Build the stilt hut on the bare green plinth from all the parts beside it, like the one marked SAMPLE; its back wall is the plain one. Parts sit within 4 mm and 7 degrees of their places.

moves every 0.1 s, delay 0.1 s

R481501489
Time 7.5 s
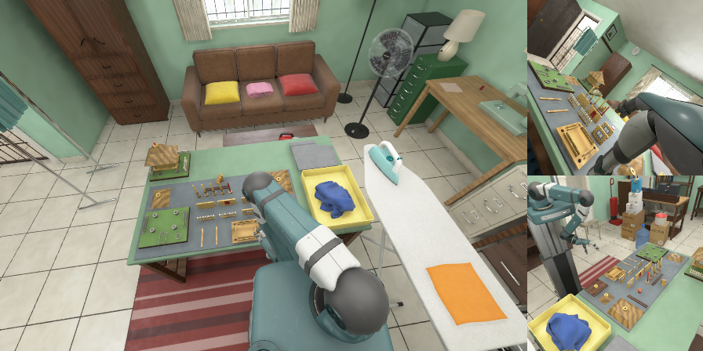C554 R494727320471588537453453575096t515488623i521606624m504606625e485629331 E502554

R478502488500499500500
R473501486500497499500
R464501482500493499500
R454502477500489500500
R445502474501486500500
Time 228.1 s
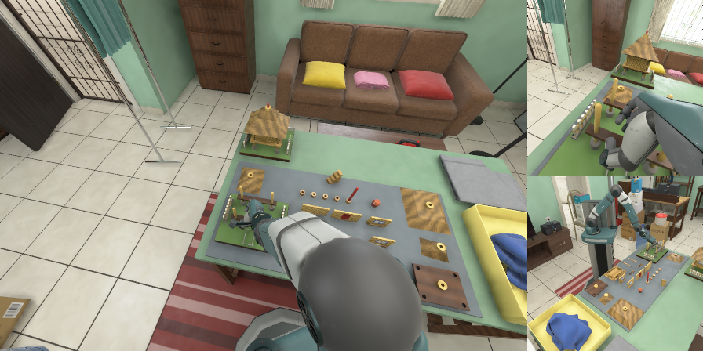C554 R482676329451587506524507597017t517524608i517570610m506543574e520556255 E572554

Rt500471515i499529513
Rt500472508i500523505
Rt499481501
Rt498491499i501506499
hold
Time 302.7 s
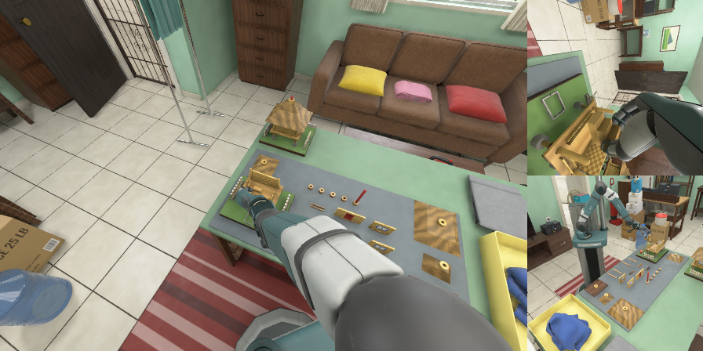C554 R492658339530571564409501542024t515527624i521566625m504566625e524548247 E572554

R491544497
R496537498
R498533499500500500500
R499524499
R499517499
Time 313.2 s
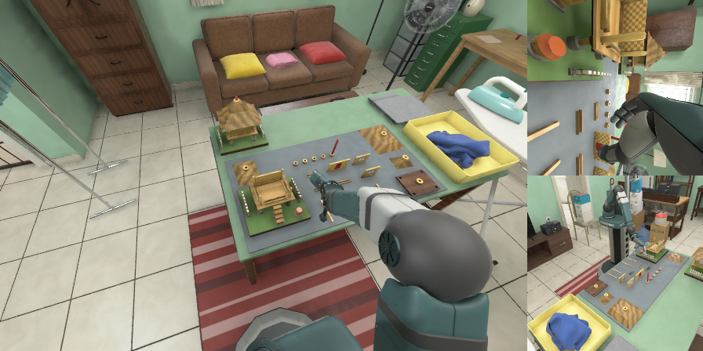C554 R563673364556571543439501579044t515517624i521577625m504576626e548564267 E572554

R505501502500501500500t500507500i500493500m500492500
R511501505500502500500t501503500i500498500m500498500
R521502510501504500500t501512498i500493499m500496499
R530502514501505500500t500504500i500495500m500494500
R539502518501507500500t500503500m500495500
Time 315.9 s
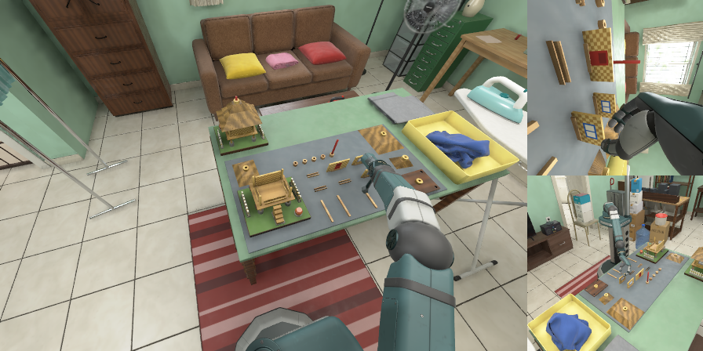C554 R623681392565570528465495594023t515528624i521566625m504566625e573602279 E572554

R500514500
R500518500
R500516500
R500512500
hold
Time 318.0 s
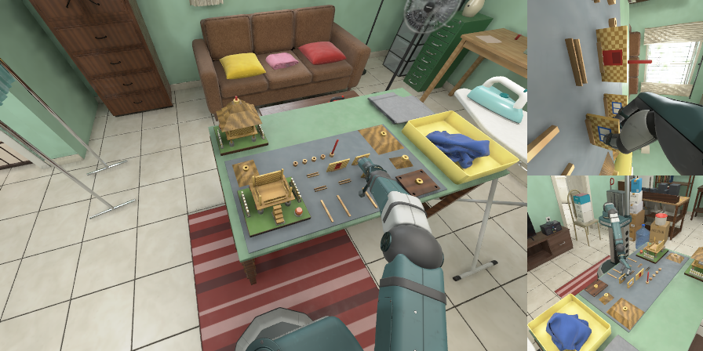C554 R623688392565570528465495593001t515537624i521554625m504554625e573608279 E572554

hold
hold
R500495500
R499488500
R495479498500499500500
R488475496
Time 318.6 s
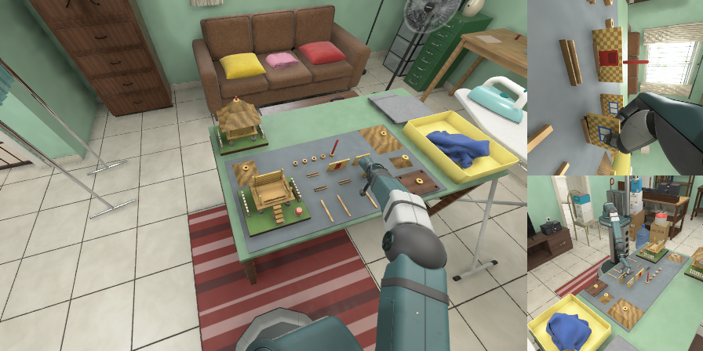C554 R623685392565570528465495593001t515537624i521554625m504553626e573606279 E572554

R475476492500497500500
R463480489500495500500
R455482486500494500500
R451483485500494500500
R450483484499493500500
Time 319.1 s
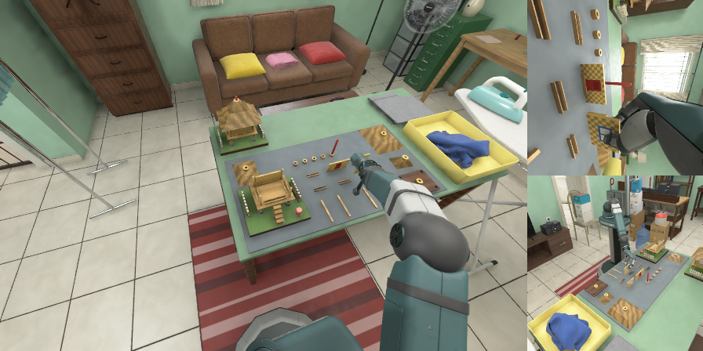C554 R606673387564570533458495591001t515537624i521554625m504553626e567587276 E572554

R450483484499493500500
R454485486499494500500
R460487488500495501500
R471491492500496501500
R481495495
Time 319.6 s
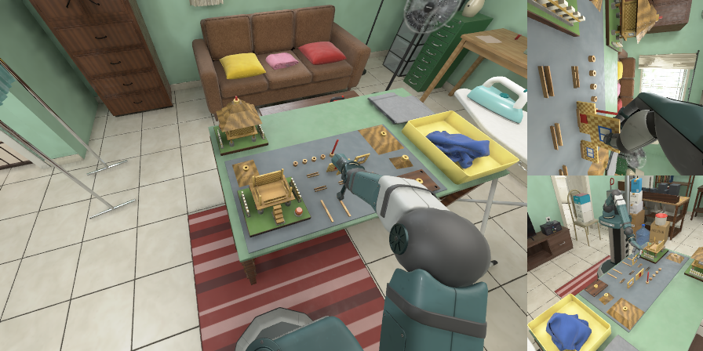C554 R583665380560570540449495586001t515537624i521554625m504553626e557571271 E572554

R491498498499499500500
hold
hold
R500501500500500500500
hold
B504500501
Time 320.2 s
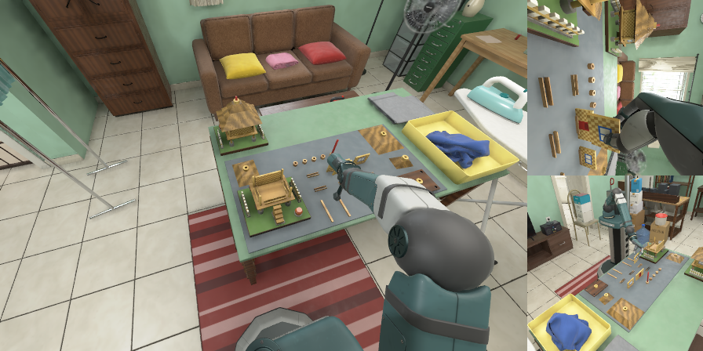C554 R580664379559570541447495585001t515537624i521554625m504553626e555569269 E572554

B510500503
B518500505
B525500507
B533500509
B540500512
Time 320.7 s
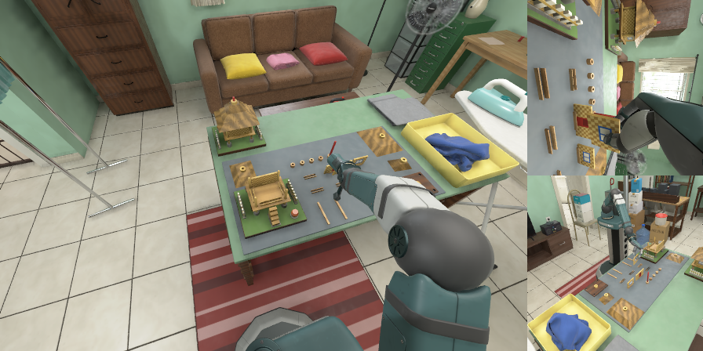C554 R580664379559570541447495585001t515537624i521554625m504553626e554569269 E572554

B546501514
B552501515
B558501515
B563501516
B567501519
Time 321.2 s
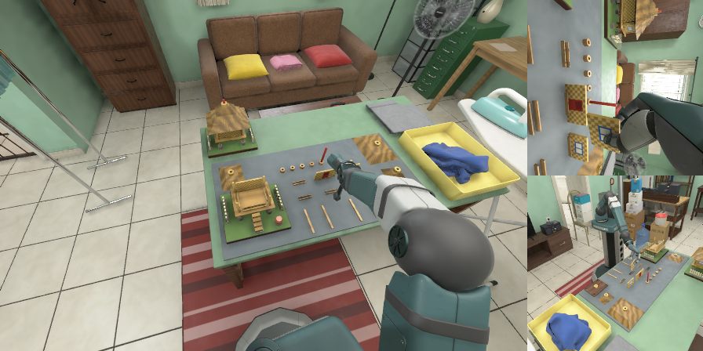C554 R580664379559570541447495585001t515537624i521554625m504553626e552569268 E572554

B570501519
B572501520
R500501500 B575502521
R499501500 B577502522
B577502521
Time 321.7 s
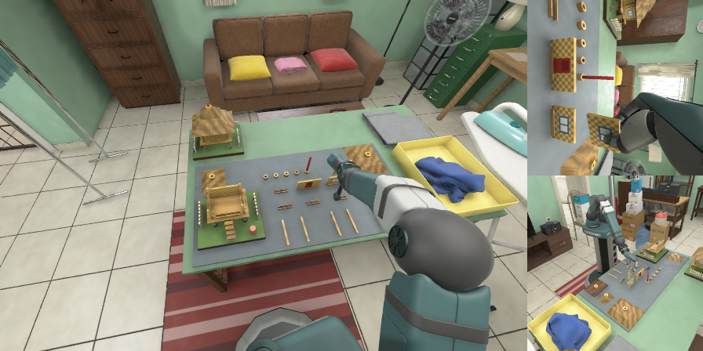C554 R580664379559570541447495585001t515537624i521554625m504553626e552569268 E572554

B576501520
B574501520
B573501520
B570502521
B567501519
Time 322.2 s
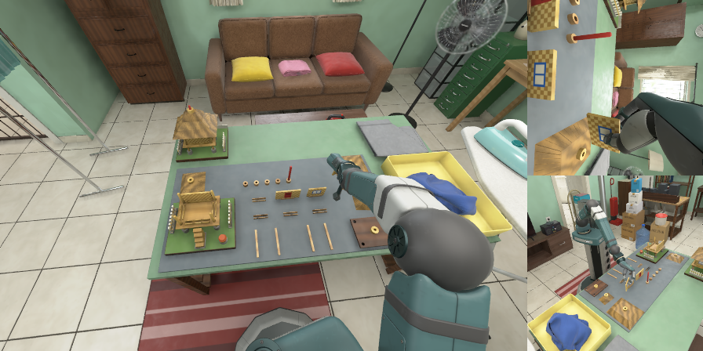C554 R579664379559570541447495585001t515537624i521554625m504553626e552569268 E571554

R500501500 B563501517
R501501499 B558501515
B552501515
B546501512
B540501511
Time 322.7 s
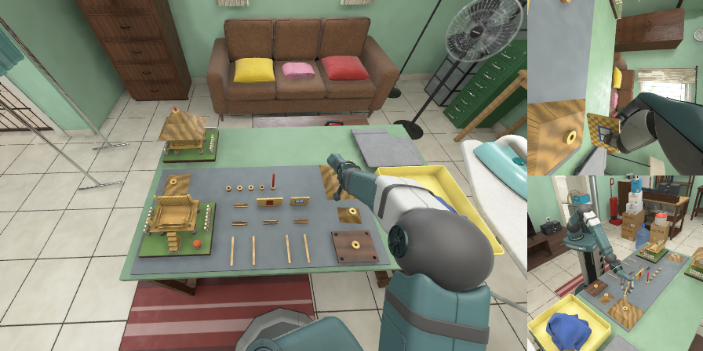C554 R580664379559570540447495585001t515537624i521554625m504553626e553569269 E571554

B533501509
B526500506
B519500503
B511500503
B504500505
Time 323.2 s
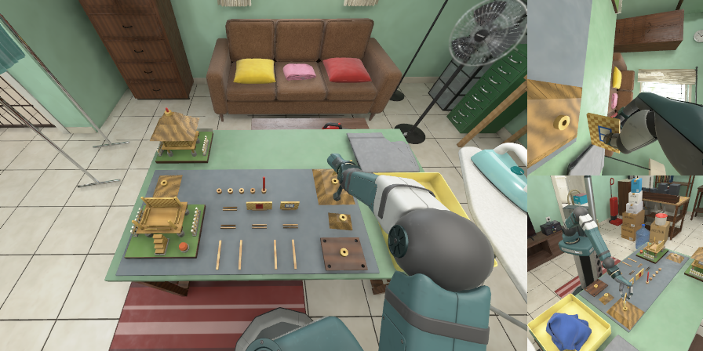C554 R579664379559570541447495585001t515537624i521554625m504553626e554569269 E571554

B500500513
B499500528
R499501501 B500500544
R498501501 B500500557
B500500567
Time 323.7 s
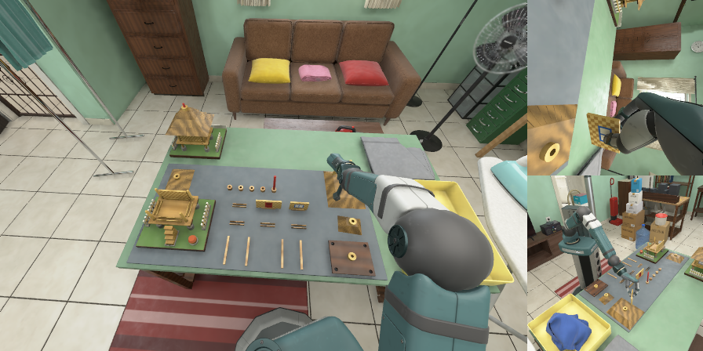C554 R579664379559570541447495585001t515537624i521554625m504553626e556569269 E571554

R499501500 B500500573
B500500576
B500500574
B500500570
B500500561
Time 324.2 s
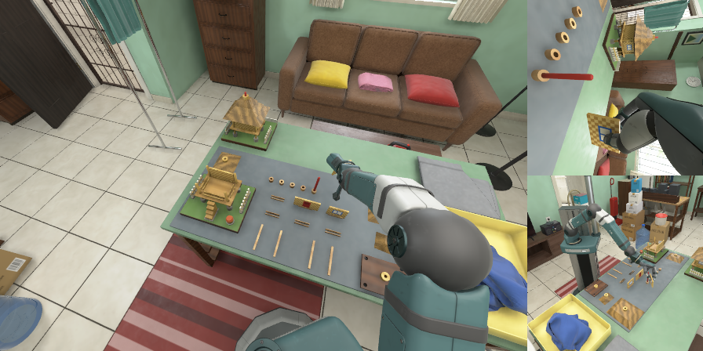C554 R579664379559570541447495585001t515537624i521554625m504553626e556569269 E572554

B500500550
B500500535
R501501499 B499500518
hold
R501500499
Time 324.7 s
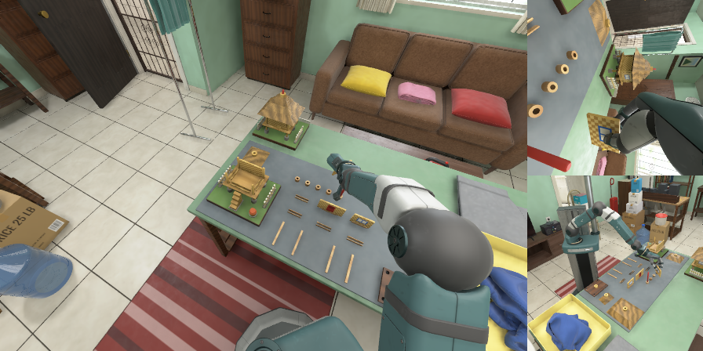C554 R580664379559570540447495585001t515537624i521554625m504553626e555569270 E572554

hold
hold
hold
R499501500
R495500500500499500500
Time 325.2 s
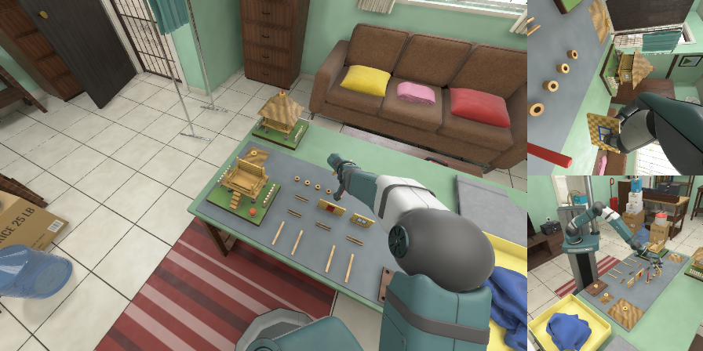C554 R580664379559570541447495585001t515537624i521554625m504553626e555569269 E572554

R488498500500498500500t500513496
R476494499500496500500
R466492499500494500500
R456490499500493500500
R450488499500492500500
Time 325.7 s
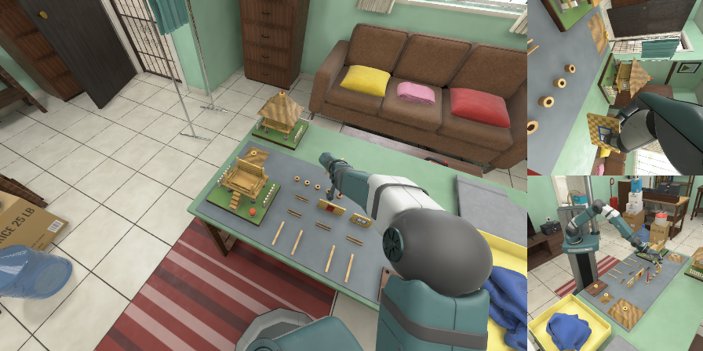C554 R569661379556570544442495581001t515537624i521554625m504553626e551566268 E572554

R446487499500491500500
R446487498499491499500
R447488498499491499500
R447487499500491500500
R446488499500491500500
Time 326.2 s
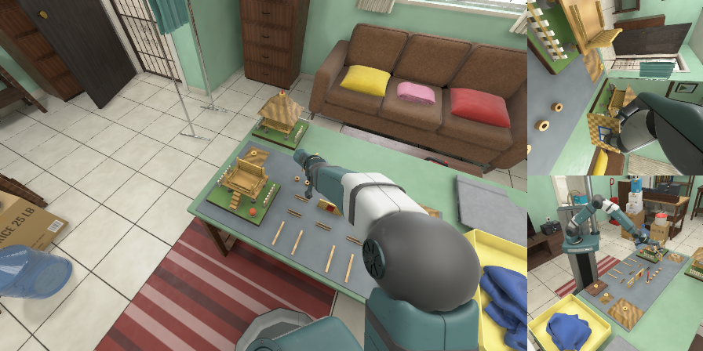C554 R539653378549569553429496570001t515538624i521554625m504553626e539560264 E572554

R446488499500491500500
R446487499500491500500
R445487498500491500500
R445488498500491500500
R445490498500491500500
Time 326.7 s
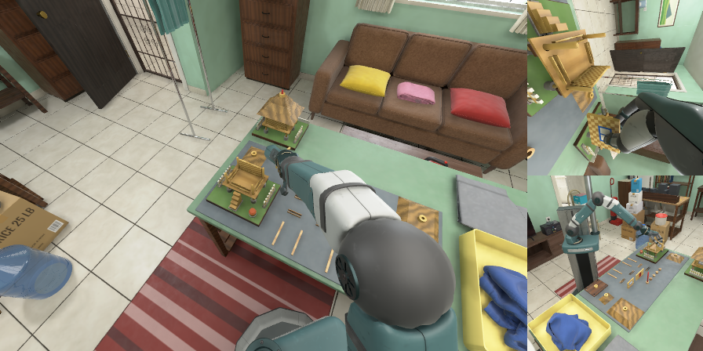C554 R515647378541569559420497560001t515538624i521554625m504553626e532559262 E572554

R445492499500491500500
R445494499500491500500
R445496498500491500500
R445497498500492500500
R447499498500492500500
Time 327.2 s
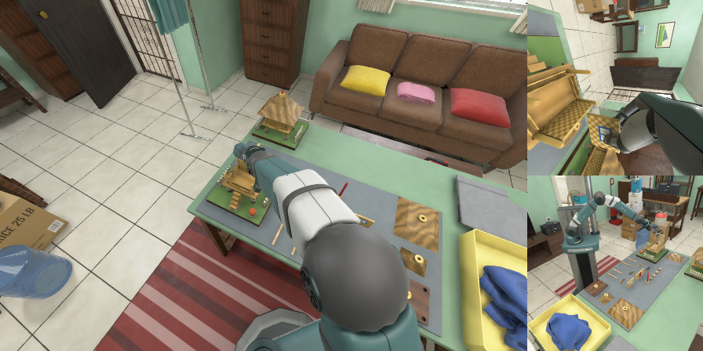C554 R487643377532569565412498547001t515538624i521554625m504553626e523560261 E572554

R451502498500493500500
R462508499500494500500
R474515499500496500500
R487516499
R494514499
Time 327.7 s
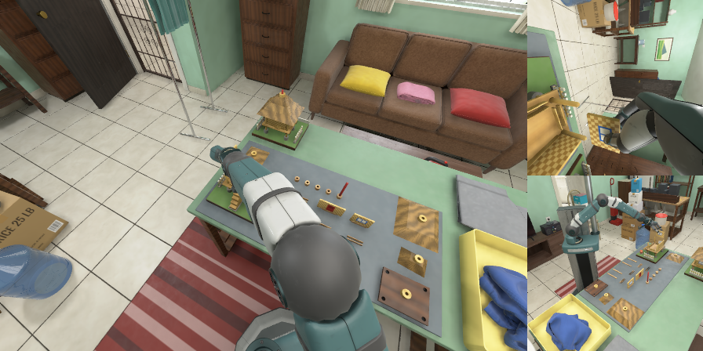C554 R468646377526569567407498538001t515538624i521554625m504553626e514566263 E572554

R498509499
R499505499
hold
hold
hold
R500505500501500500500
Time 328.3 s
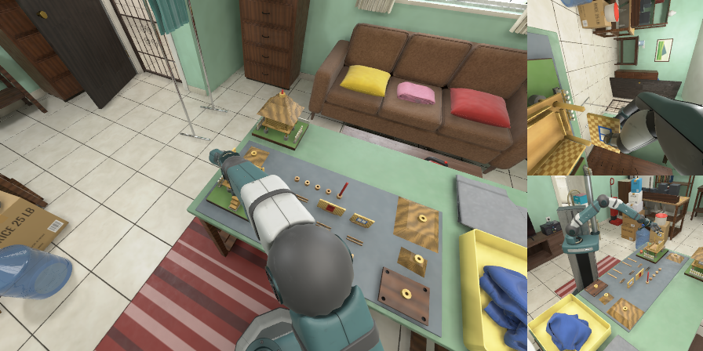C554 R467649377526569568407498538001t515538624i521554625m504553626e513568264 E572554

R500510500
R500518500
R500523500
R500527500
R499526500
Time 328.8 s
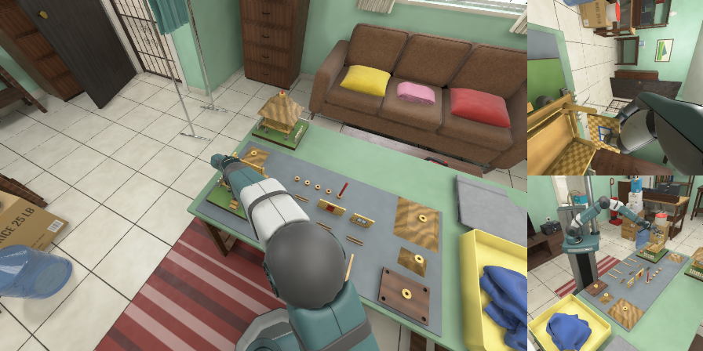C554 R467656377526569568407498538001t515538624i521554625m504553626e513571265 E572554

R499520500
R499512500
R500507500
R500504499
hold
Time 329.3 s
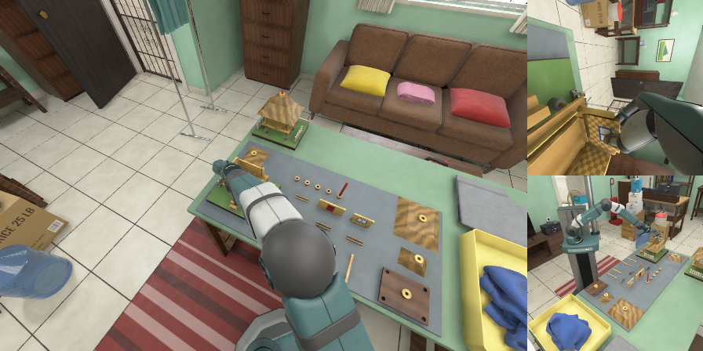C554 R467664377526569568407497537001t515538624i521554625m504553626e511575268 E572554

R500501500
hold
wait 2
R500502500
R500504500
R500505500
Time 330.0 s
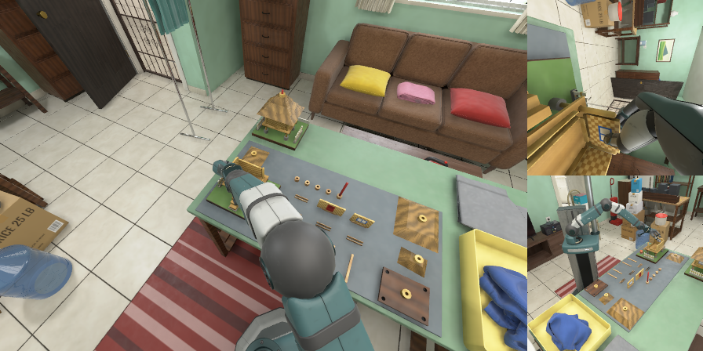C554 R467664377526569568407497538001t515538624i521554625m504553626e511575268 E572554

R500506500
R500507500
R500507500
R500506500
R499505500
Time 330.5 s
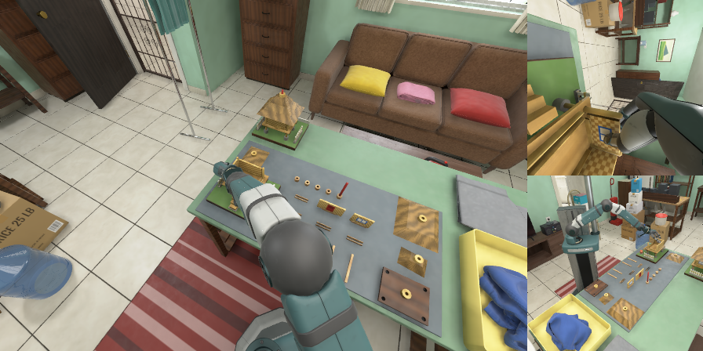C554 R467667377526568568407497538001t515538624i521554625m504553626e511577269 E572554

hold
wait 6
Rt500507498i500496499m500497499
Rt499500500i500499500m500499500
Rt500498500i500502500m500502500
R500502500499500500500t500496500i500504500m500504500
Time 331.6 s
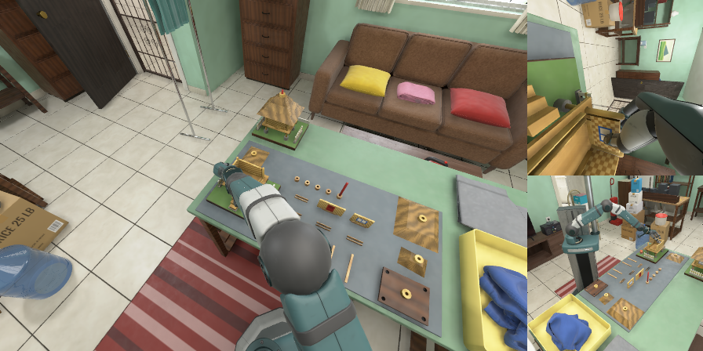C554 R467667377526568568407497537002t514537625i521554626m504554626e511578269 E572554

Rt500492500i500510500m500509499
R500501500500500500500t501493500m500510500
Rt501496500m500507500
Ri500502500m500503500
hold
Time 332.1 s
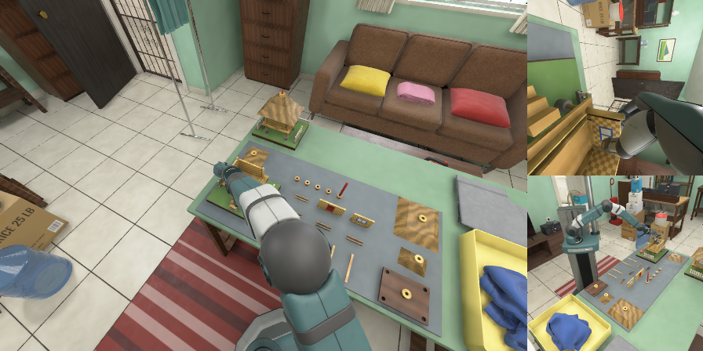C554 R467668377526569568407498538020t515529625i521564625m504564626e511578269 E572554

hold
R499498500
R499493500
R502484500
R507475500500501500500
R516472501500502500500
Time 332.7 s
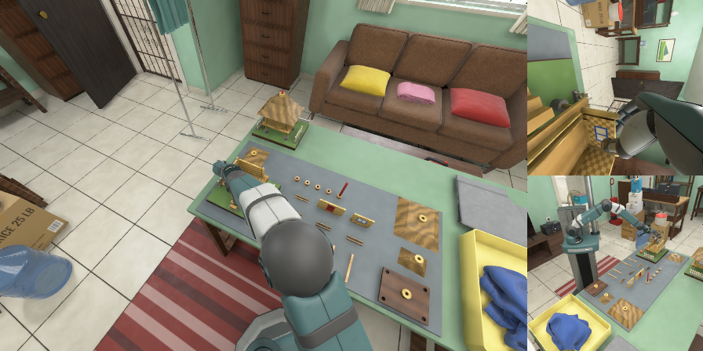C554 R467664377526569568407498538021t515529625i521565625m504565625e511576268 E572554

R528476502500504500500
R540484504500506500500
R548493505500507500500
R553500505500508500500
R555504505499508500500
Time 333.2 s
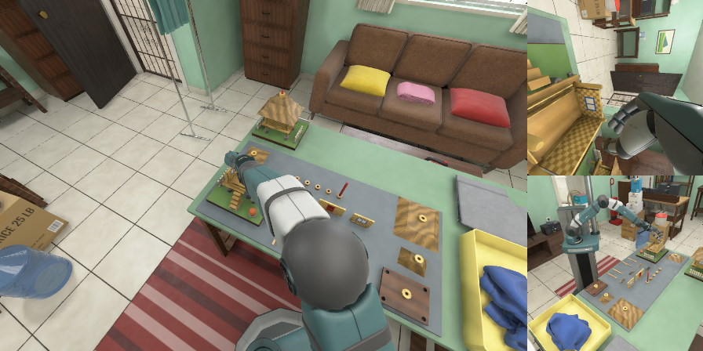C554 R483653378531569566411497545021t515529625i521565625m504565625e519567265 E572554

R555506506499509500500
R555509506500508500500
R552511505500508500500
R546512505500507500500
R536510504500505500500
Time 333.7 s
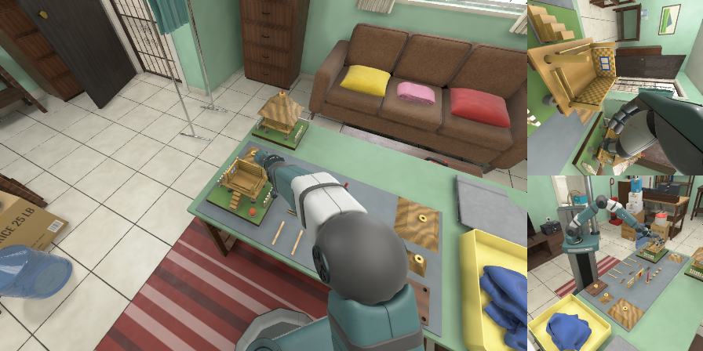C554 R510656381540569560418497557021t515529625i521565625m504565625e528565267 E572554

R524508502500504499500
R514504501
hold
hold
hold
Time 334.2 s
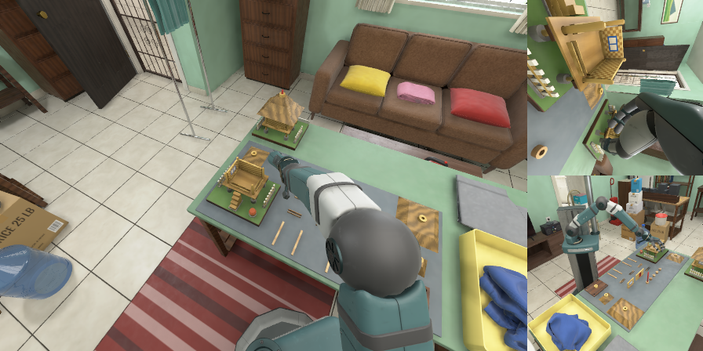C554 R521659382544569558422498562021t515529625i521565625m504565625e532566268 E572554

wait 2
B500500497
B500500488
B500500473
R502501500 B500500457
B500500445
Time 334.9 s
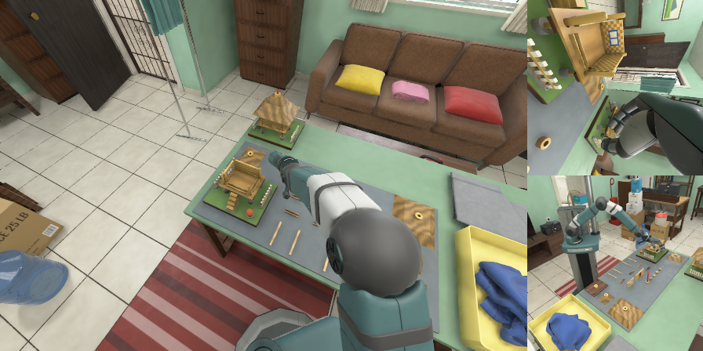C554 R522659382544569558422498562021t515529625i521565625m504565625e533566268 E572554

R501501500 B500500436
R500501500 B501500429
R501501500 B501500423
B500500422
B500500424
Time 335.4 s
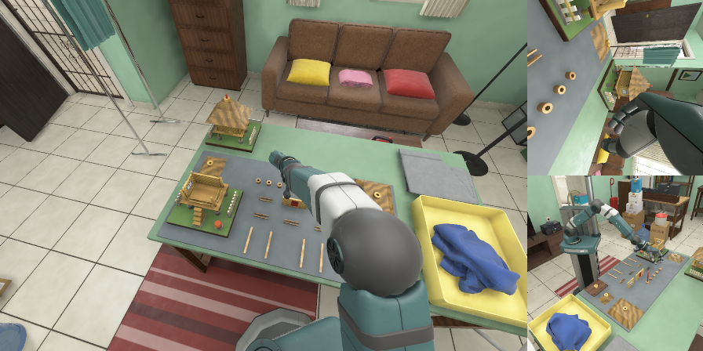C554 R522659382544569558422498562021t515529625i521565625m504565625e533566268 E572554

B500500429
B500500437
R500501500 B500500447
B500500460
R499501500 B500500474
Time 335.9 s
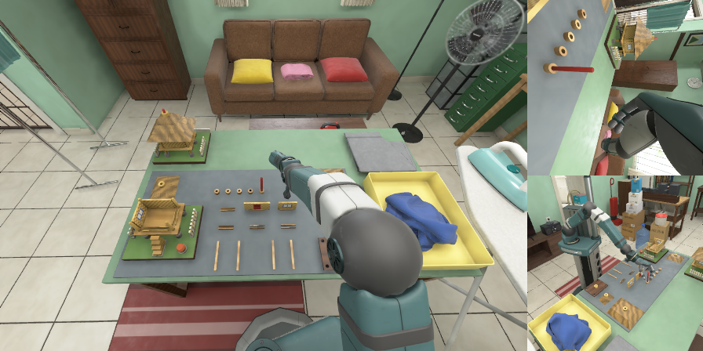C554 R522659382544569558422498562021t515529625i521565625m504565625e532566268 E571554

R499501500 B500500489
R498501500 B496500496
B489500495
B480501489
B472501484
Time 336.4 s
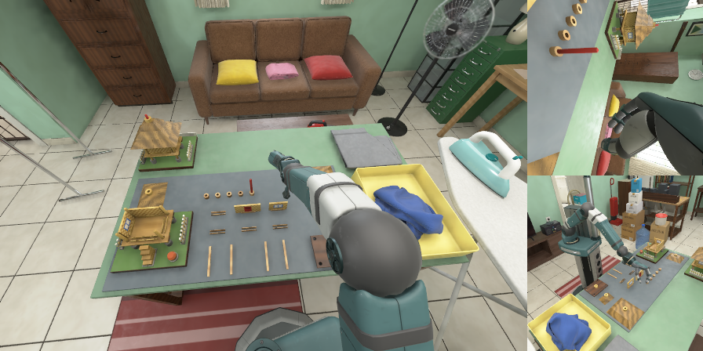C554 R521659382544569558422498562021t515529625i521565625m504565625e532566268 E571554

B463501481
B456501478
B449501472
R500501499 B443502468
B438502464
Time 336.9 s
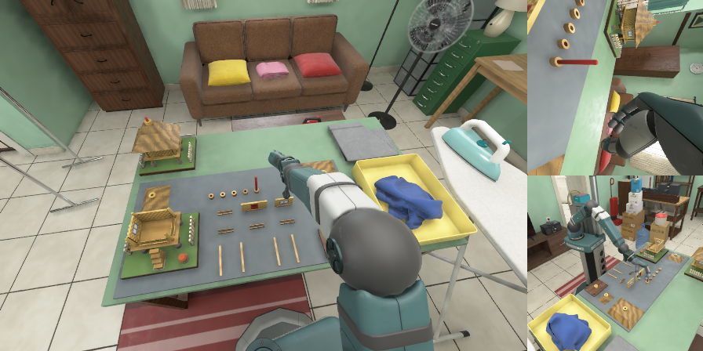C554 R522659382544569558422498562021t515529625i521565625m504565625e533566268 E572554

R500501500 B433503463
B429503462
R501501500 B427503460
B426503460
B425503458
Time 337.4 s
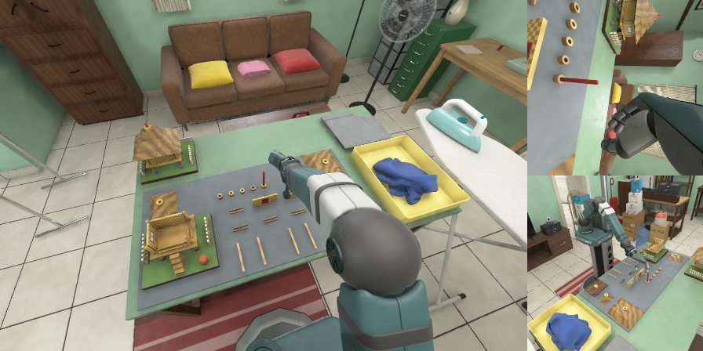C554 R522659382544569558422498562021t515529625i521565625m504565625e533566268 E572554

B425503458
B427503459
B429503461
B432503463
B436502465
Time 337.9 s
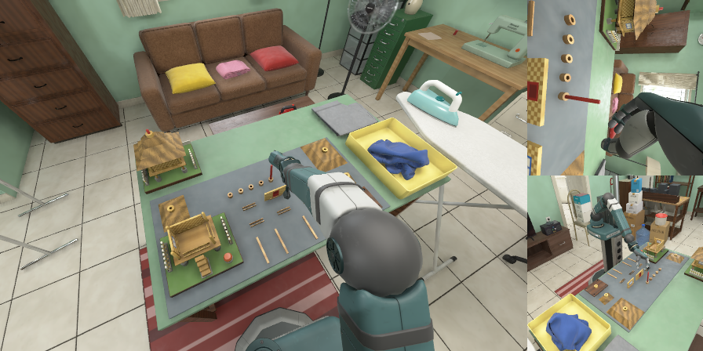C554 R522659382544569558422498562021t515529625i521565625m504565625e533566268 E572554

R500501500 B442502468
B448502471
B454501474
R500501500 B462501480
B470501484
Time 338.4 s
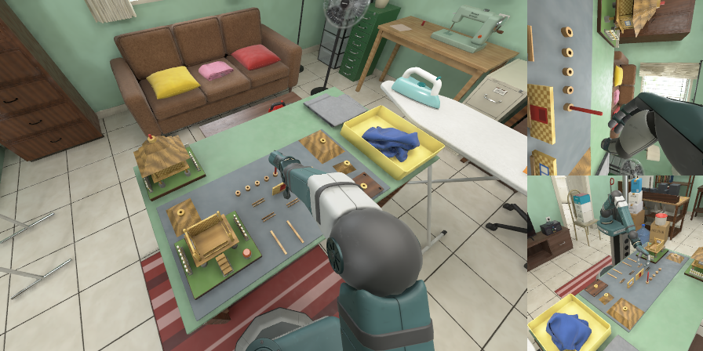C554 R522659382544569558422498562021t515529625i521565625m504565625e533566268 E572554

R500501500 B478501488
B486501493
hold
hold
hold
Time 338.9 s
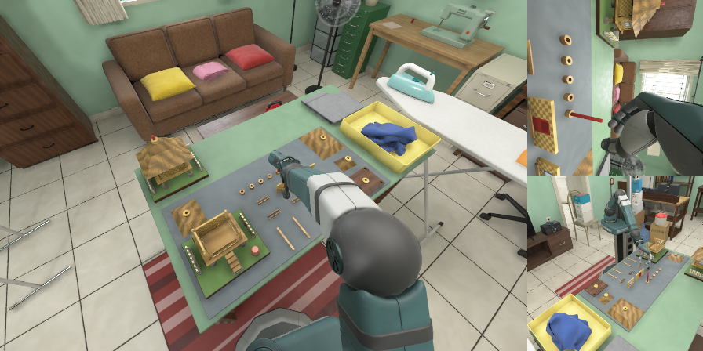C554 R522659382544569558422498562021t515529625i521565625m504565625e533566268 E572554

hold
hold
R500501500
hold
hold
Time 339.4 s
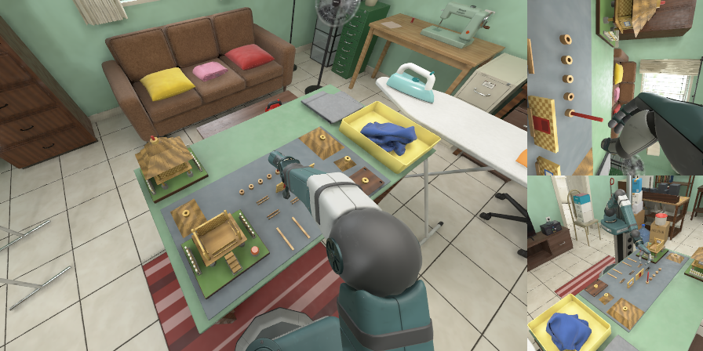C554 R522659382544569558422498562021t515529625i521565625m504565625e533566268 E572554

hold
R504503501500501500500t500499500i500501500m500501500 B500500500
R509506504499502501500
R518512508499505502500
R525517511498507503500
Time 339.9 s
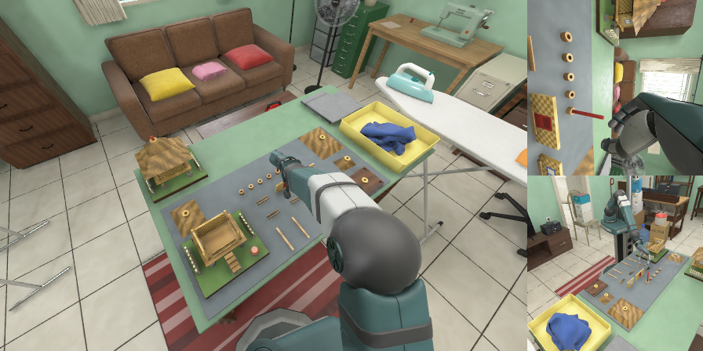C554 R523660382544569557422498563022t515528624i521565625m504565625e533567269 E572554

R533521514497508504500
R538524516497510505500
R540525517498510505500
R537523516498509504500
R530521512498507503500
